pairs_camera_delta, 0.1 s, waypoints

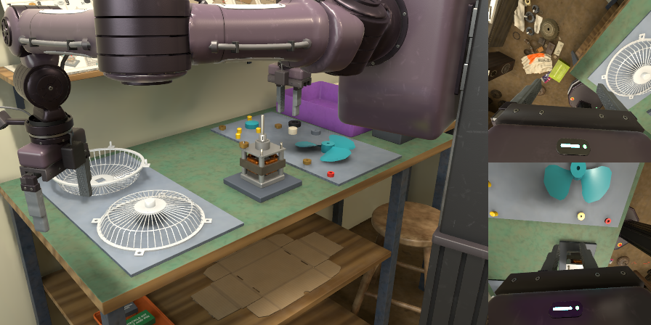R 121 -145 1342, 1 92 40, 76 26 -60, 39. L -297 72 813, 1 91 41, 28 -40 87, 110. Base. Camera 589, -1 -91 -41

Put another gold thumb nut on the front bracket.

R: position x=+44 y=+48 z=+26 rotation rx=-0.2 ry=-11.1 rz=-5.4 | L: position x=+0 y=+0 z=+0
